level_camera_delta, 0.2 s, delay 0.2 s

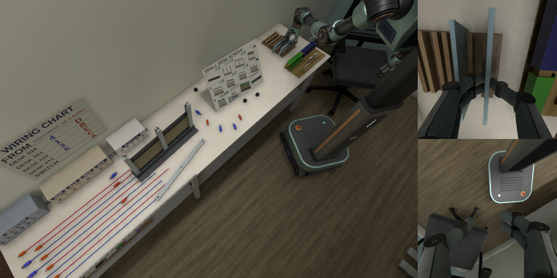R 1133 1187 1037, -3 100 -6, -98 -4 -21, 45, tips 0 -31 145, 12 30 146, -12 30 146. L 565 1199 1337, -3 100 4, 68 5 -73, 2, tips 0 10 145, 12 -9 146, -12 -9 146. Base. Camera 1271, 0 90 44, 100 0 0

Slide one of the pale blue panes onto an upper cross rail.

R500500500500500500501t500500500i500500500m500500500 L475441473500500500498t500482491i500514494m500513494 B500500500
